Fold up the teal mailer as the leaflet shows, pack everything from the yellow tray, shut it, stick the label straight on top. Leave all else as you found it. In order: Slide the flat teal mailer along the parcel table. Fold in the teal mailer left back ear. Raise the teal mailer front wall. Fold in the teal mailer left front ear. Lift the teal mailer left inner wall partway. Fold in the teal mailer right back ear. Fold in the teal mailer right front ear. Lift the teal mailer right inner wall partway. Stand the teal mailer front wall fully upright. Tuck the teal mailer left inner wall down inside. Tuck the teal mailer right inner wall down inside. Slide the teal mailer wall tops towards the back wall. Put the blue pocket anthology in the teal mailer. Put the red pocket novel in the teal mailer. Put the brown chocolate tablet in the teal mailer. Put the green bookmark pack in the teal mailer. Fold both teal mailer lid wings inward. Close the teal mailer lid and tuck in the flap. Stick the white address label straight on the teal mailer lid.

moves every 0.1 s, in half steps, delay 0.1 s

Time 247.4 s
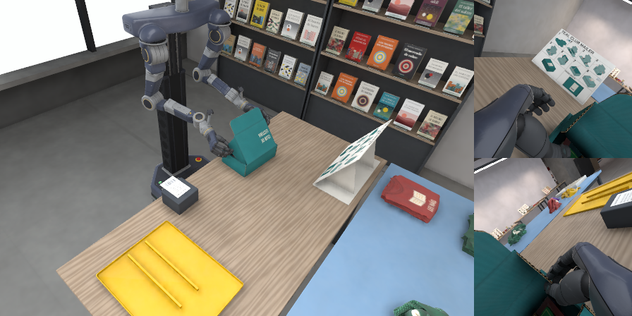C542 R510746542593530477476499403001t515540624i519556626m504555626r488547620l470552610e401729617 L548740595517539409402502483072t515497625i521409625m504410626r487410622l473410609e464726697

L516476519521522500500
Rl499499500 L515474517523526500500
L515472517525528499500
L516470519525528499500
L516472519525528499500
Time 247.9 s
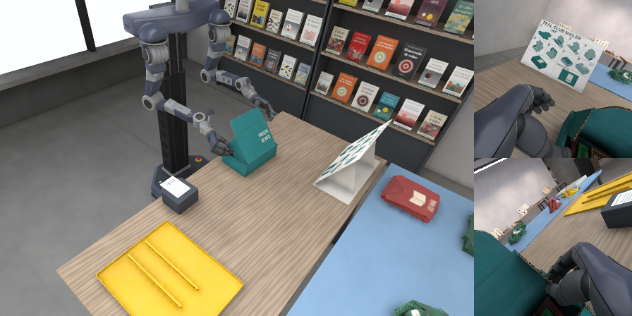C542 R510746542593530477476499403001t515540624i519556626m504555626r488547620l471551609e401729617 L552733600496558418400503507073t515498625i521409625m504410626r487409621l472407608e474729697

Rl499500500 L514472515525528499500
L513470511522530499500
L512468505519530493500
L508468498517530490500
L503466489516532488500
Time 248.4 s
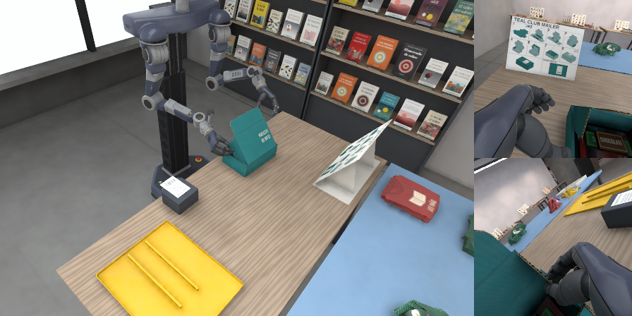C542 R510746542593530477476499403001t515540624i519556626m504555626r488547620l470551610e401729617 L554726603479573435406504535073t515498625i521409625m504410626r487409621l472407608e484732680

L502466483513532486500
L500466479511532487500
Ri501483493r500501501 L500466479511532487500
L500464479510532485500
L498464480510532485500
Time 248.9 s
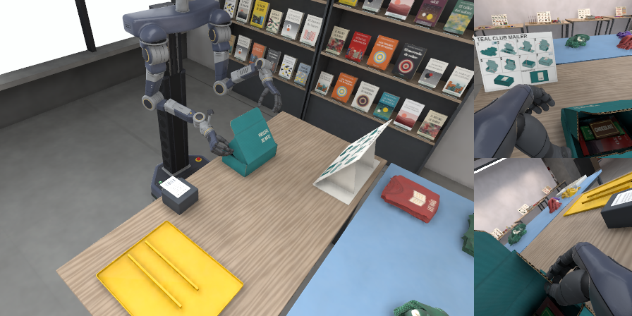C542 R510746542593530477476500403000t516540624i522556626m504555625r488547620l470551610e401729617 L554717598471582451422510562073t515498625i521409625m504410626r487409621l472407608e497729665

Rt501522491i498485494r499500500l501500500 L498464480511530487500e545478446
Rl503499500 L497464479511530487500
L495464475510532485500
Rt500522490i499484493l500499500 L491466468510530485500
L475472450509524488500
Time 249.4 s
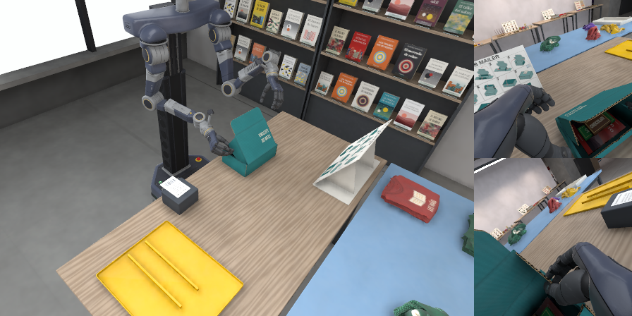C542 R510746542593530477476500403000t516540624i521556626m504555625r488547620l472551610e401730617 L553707591471590468445512583073t515498625i521409625m504410626r487409621l472407608e509722652

L458480432505516493500
L448488424502508496500
L446494423
L446496423
L446498423
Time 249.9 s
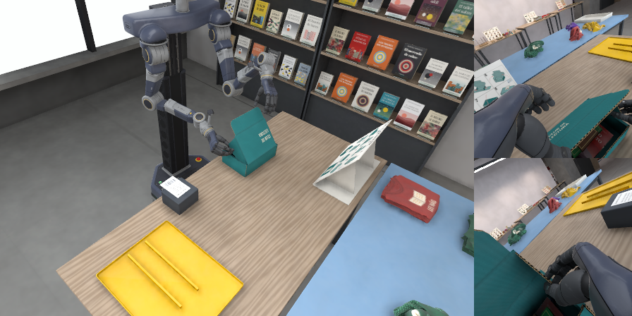C542 R510746542593530477476500403000t516540624i522555626m504554625r488546620l471550610e401730617 L540705571472592473452511587073t515498625i521409625m504410626r487409621l472407608e508718644

L446498423
L446496423
L446496423
Rt499522491i498485494r500499500l499501500 L450496430
L470498460
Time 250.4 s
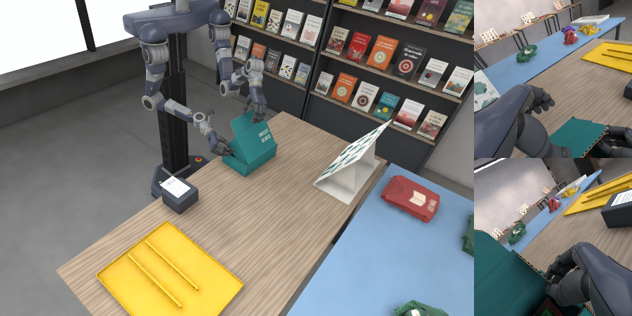C542 R510746542593530477476500403000t516539624i522555626m504554625r488546620l471551610e401730617 L525704550472592473452511587073t515498625i521409625m504410626r487409621l472407608e504714636

R501510506
Rl502499499
hold
hold
hold
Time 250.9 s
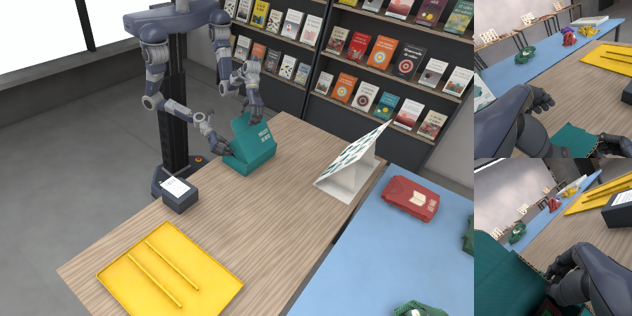C542 R510746542593530477476500403000t515539624i523554626m504554625r488546620l472550609e401730617 L524704549472592473452511587073t515498625i521409625m504410626r487409621l472407608e503714636

L499500503
L501502502
hold
L499500503
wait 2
L498516508501498502500
L493542516504496502500
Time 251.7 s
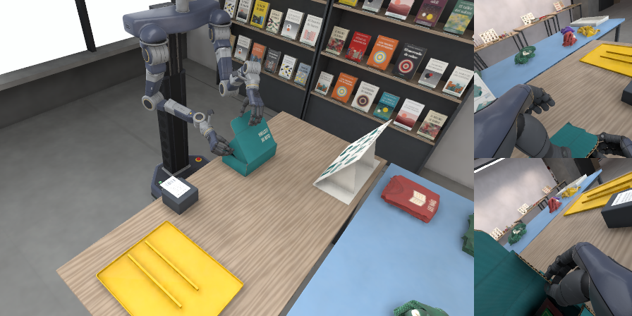C542 R510746542593530477476500403000t515539624i523554626m504554625r488546620l472550609e401730617 L524705549472592473452511587073t515498625i521409625m504410626r487409621l472407608e503715637

L487556521499494498500
L480552526490494494500
L480552526484492493500
Rt503523491m501494497r500499499l499500500 L485558518482492490500t498502499
L497562506485494490500t497503499
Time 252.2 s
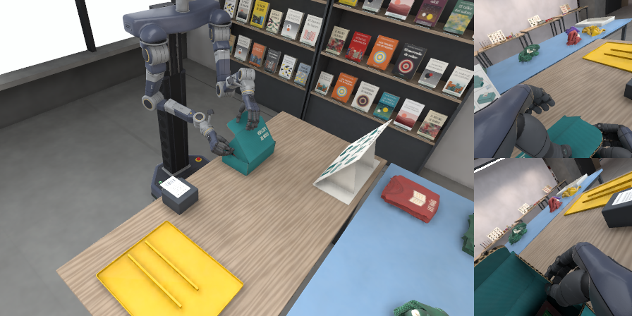C542 R510746542593530478477500403000t514539624i522553625m504552624r488545620l472551609e401730617 L521718554477591465447519583070t517495625i521409625m504410626r487409621l472407608e496725653

L510558494489496493500
L515544489493496495500t496504500
Rt503524490m500495497l501499500 Lt496503500
L503508498
Lt496499500
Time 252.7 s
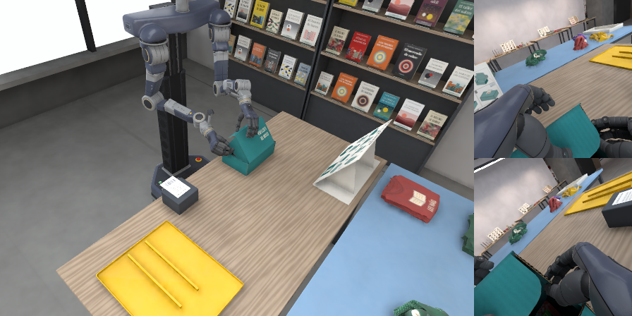C542 R510746542593530478477500403000t514538624i523553625m504552624r488545619l472551609e401730617 L523727553482589458445527579075t517500624i521409625m504410626r487409621l472407608e494728658

Lt495498500
Lt496496500i500503500m500502499r500503500l500502501
L501504502t498493500i500506500m500505499r500506500l500504501
L501506502m500505500l500504501
L503506501t499493500i500506500m500505500r500506500l500506500
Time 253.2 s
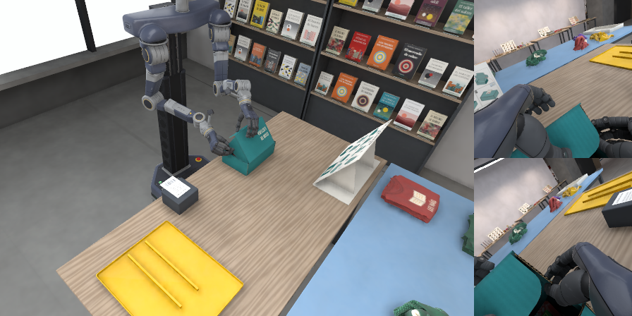C542 R510746542593530478477500403000t515538624i523553625m504552624r488545619l472550609e401730617 L523727553482589458445527579069t516498624i521413625m504413625r487413621l472411609e493728659

L503506498497500499500t499498500i500505500m500505500r500505500l500505500
L503506498i500505500m500505500r500505500l500505500
L503506501i500505500m500505500r500505500l500506500
Rt504524490i497486493m500496498l501499499 L503508501499500498500i501505500m500505500r500505500
L503508501i501505500m500505500r500505500l500505500
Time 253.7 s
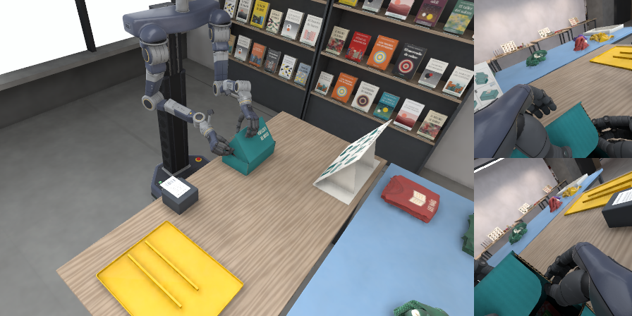C542 R510746542593530478477500403000t515538624i522553625m504552624r488545619l472550609e401730617 L524728553482588457445528579061t517497624i521421625m504421625r488421621l472420609e493728659

L503508501499498498500i500505500m500505500r500505500l500505500
L503508501i500505500m500505500r500504500l500505500
Ri500487495 L502508499498500497500i500505500m500505500r500504500l500505500
L502508499i500504500m500505500r500504500l500505500
L503508501i500504500m500505500r500504500l500505500
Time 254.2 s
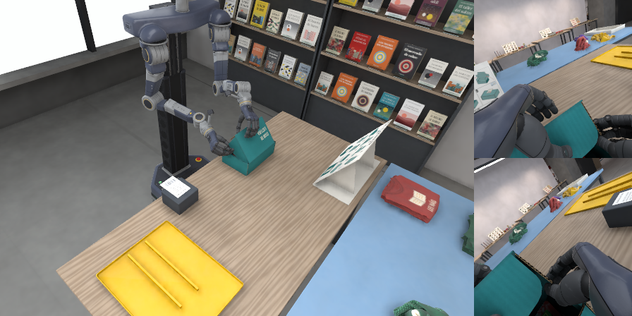C542 R510746542593530478477500403000t514538624i520553625m504553624r488545619l472550609e401730617 L524729553484588456445529578052t518496624i521429625m504429625r488428621l472427609e493728660

L503508501497500499500i500504500m500505500r500504500l500505500
L503508501i500504500m500505500r500504500l500505500
L503508501i500504500m500505500r500504500l500505500
L503508501499498498500i499500500m500502500r500504500l500505500
L503510501t497488500i500503499r500505500l500502500
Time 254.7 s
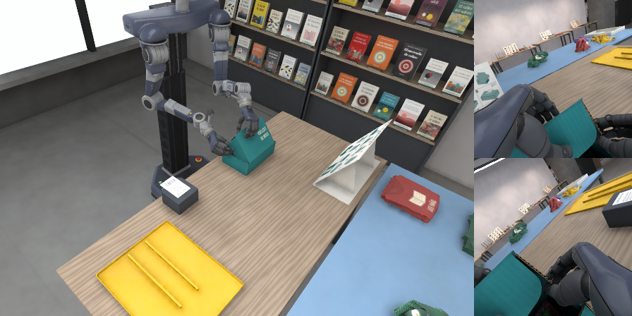C542 R510746542593530478477500403000t514538624i520553625m504553624r488545619l472550609e401730617 L524730553484588454445530578047t518496624i521434625m504435625r488434621l472435609e493729661

Lm500500499
hold
Lt498492500m500502499r500501500
hold
Rt504521492i500489495m500497499r500499500l500499500
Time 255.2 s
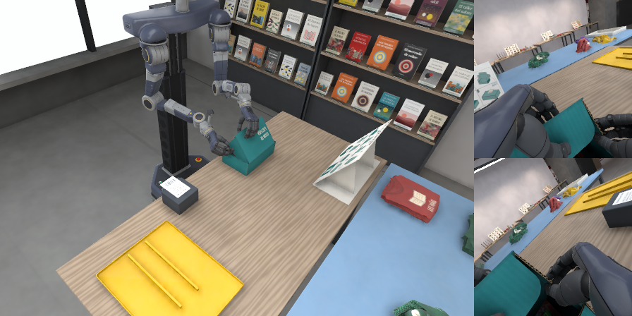C542 R510746542593530478477500403000t515538624i520553625m504553624r488545619l472550609e401730617 L525731553485587454445531577043t517492624i521434625m504435625r488437621l472436609e492729662

Rt501509497i500495498m500499499r500499500
R498506501t500499500i500501500m500501500r500501500l500501500
R498504501t500498500i500502500m500502500r500502500l500502500
Rt500497500i500503500m500503500r500504500l500503500
R501500502t500497500i500504500m500504500r500504500l500504500
R498498501t500491500i500511500m500511501r499516502l500515500 Lt500493500
R483492503t501484500i500518500m500513500r498530502l500521501
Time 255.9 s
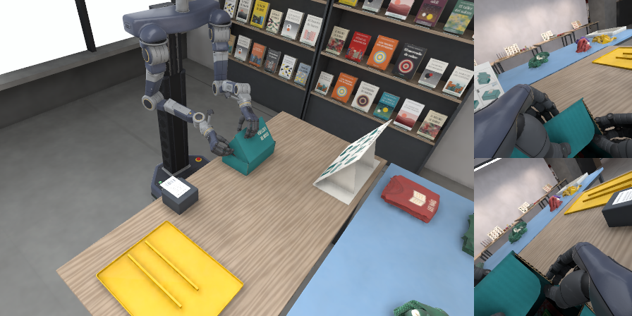C542 R510746542593531479478500403008t514534625i520558625m504557624r488548619l472554609e401730617 L525731553485587454445531577042t517492624i521434625m504435625r488437621l472436609e492729662

R463488508i501515500m500514501r500523502l500516501
R453484511m500511500l500511500
R453484511m500507501r500504500l501506499
R460484503499494505500i500501500r500502500 L498508504498500497500
R470484492500486512500 L492514507495500491500
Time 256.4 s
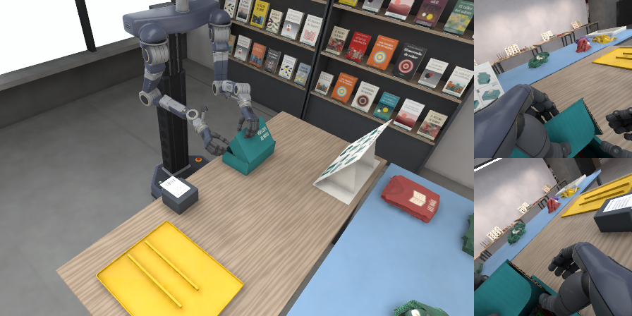C542 R500743544593531479478500402041t515519625i521575625m504575625r488575621l472577609e394726626 L525731553485587454445531577042t518492624i521434625m504435625r488437621l472436609e492729663

R476480486499482514500 L489518509493500488500
R478478485497480515500 L489518509491500489500
R477478484498478517500 L490518511490500487500
R474476483499478519500 L490522511489500485500
R473474481498476520500 L489524509489500485500
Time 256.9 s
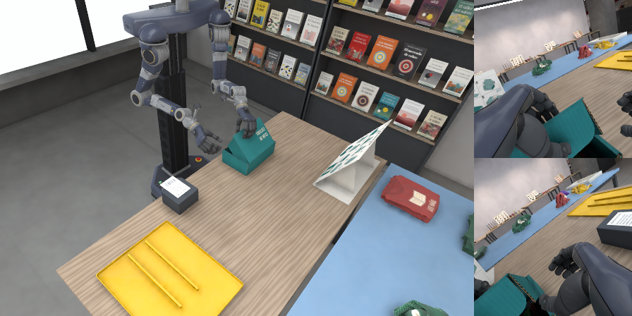C542 R493738541589545496496498400041t515519625i521575625m504575626r488576621l473578609e383725613 L522734555495584446449544574042t518492624i521434625m504435625r488437622l472436609e489731672

R471472482498474520500 L489526509488500484500
R473472481498474520500 L490526511488500484500
R472472479498474520500 L492526510488500484500
R472472479498474520500 L492528507488500484500
R473470481498474520500 L493528509489500485500
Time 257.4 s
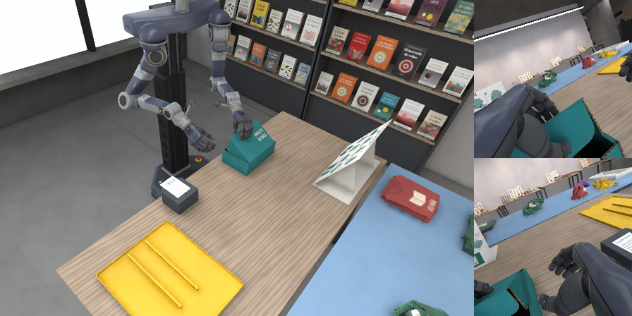C542 R485731536578561516522498402041t515519625i521575625m504575626r488576621l473578609e373718593 L520739556507577437457559568042t518492624i521434625m504435625r488437621l472436609e486732681

R473472481498474520500 L493528509489500485500
R480478486497482515500e478462443 L496520505491500489500
R493488495 L498512504t500493500m500500501r500502499
L501506502499500498500
hold
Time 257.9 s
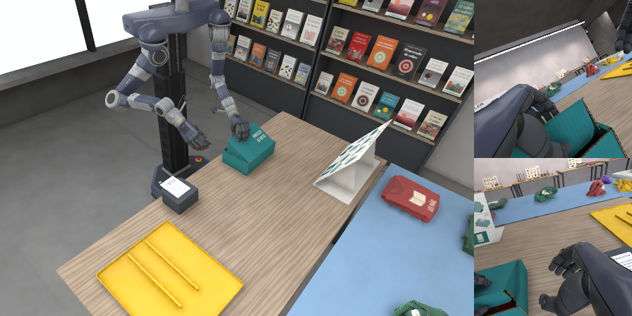C542 R479726533566571526537500407041t515519625i521575625m504575626r488576621l473578609e369711580 L518743558514572432463568564042t518491624i521434625m504435625r487438621l472436609e485731685

hold
hold
Lm500502499r500501500
hold
R501500502
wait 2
L501502502
L496502505t500497500i500501500m500501500r500501500
